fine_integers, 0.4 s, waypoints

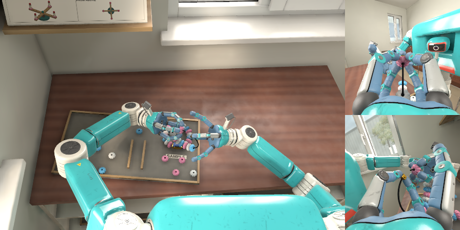R 389 74 199, -18 92 35, 39 40 -83, 6, tips 0 -9 123, 75 0 122, 0 10 123, -75 0 122. L 415 118 201, -52 -79 31, -52 59 63, 20, tips 0 18 123, 17 0 123, 0 -16 122, -17 0 122. Base. Camera -138 196 1080, 57 -5 -82, -3 -100 4
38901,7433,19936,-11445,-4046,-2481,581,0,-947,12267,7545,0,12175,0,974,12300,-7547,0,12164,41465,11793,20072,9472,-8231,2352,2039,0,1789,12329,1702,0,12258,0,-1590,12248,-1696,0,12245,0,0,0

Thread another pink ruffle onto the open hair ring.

38894,7436,19946,-11441,-4050,-2484,0,0,-304,11933,7483,0,12167,0,58,11843,-7501,0,12209,41502,11952,20110,9447,-8219,2379,541,0,1689,12229,1602,0,12158,0,-1390,12148,-1496,0,12145,0,1,1
